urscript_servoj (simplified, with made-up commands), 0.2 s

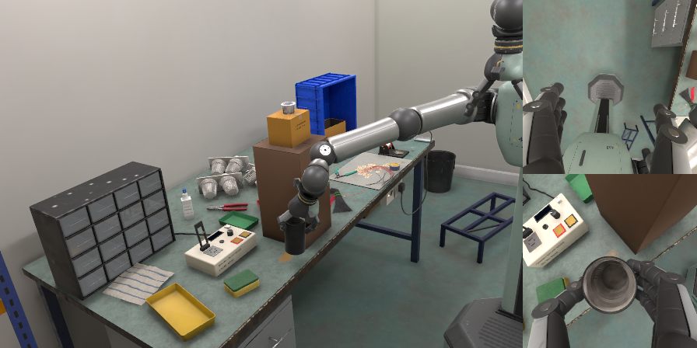R joints 96 10 131 23 48 67 58, 702 -527 148, -12 -50 -86, -89 44 -13, 60, tips 0 -38 145, 23 32 146, 0 39 147, -23 35 147. L joints 162 -16 -142 66 -65 90 -114, 485 -30 516, 0 0 -100, 0 -100 0, 126, tips 0 76 145, 23 -74 147, 0 -74 147, -23 -74 147. Torso joints 658. Camera 1613 308 870, -63 -67 -40, -69 71 -10
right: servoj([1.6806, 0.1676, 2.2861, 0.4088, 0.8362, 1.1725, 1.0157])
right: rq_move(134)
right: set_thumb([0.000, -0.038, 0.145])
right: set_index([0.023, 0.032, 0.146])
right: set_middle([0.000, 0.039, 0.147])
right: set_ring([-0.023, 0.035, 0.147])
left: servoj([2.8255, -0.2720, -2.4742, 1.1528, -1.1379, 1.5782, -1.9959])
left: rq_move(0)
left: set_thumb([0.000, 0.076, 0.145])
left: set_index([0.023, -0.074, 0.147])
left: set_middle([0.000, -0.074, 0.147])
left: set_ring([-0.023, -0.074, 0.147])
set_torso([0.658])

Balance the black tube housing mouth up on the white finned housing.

right: servoj([1.7793, 0.1403, 2.2774, 0.4676, 0.8875, 1.2135, 1.0185])
right: rq_move(164)
right: set_thumb([0.000, -0.023, 0.142])
right: set_index([0.023, 0.026, 0.145])
right: set_middle([0.000, 0.029, 0.146])
right: set_ring([-0.023, 0.026, 0.145])
left: servoj([2.8253, -0.2716, -2.4734, 1.1529, -1.1384, 1.5775, -1.9958])
